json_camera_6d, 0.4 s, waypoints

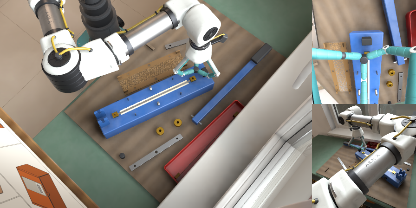R 135 -106 1154, 5 35 93, -11 93 -35, 13, tips 0 -13 166, 11 6 167, -12 6 167. Base. Camera 1136, -5 -36 -93
{"arm": {"position": [0.135, -0.106, 1.154], "rotation": [0.993, 0.084, -0.086, -0.109, 0.932, -0.345], "gripper": 0.013, "thumb": [0.000, -0.013, 0.166], "index": [0.011, 0.006, 0.167], "middle": [-0.012, 0.006, 0.167]}, "base": [0.000, 0.000, 0.000]}

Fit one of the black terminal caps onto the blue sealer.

{"arm": {"position": [0.129, -0.088, 1.166], "rotation": [0.996, 0.053, -0.071, -0.075, 0.931, -0.357], "gripper": 0.000, "thumb": [0.000, -0.007, 0.164], "index": [0.002, 0.001, 0.162], "middle": [-0.002, 0.002, 0.162]}, "base": [0.000, 0.000, 0.000]}
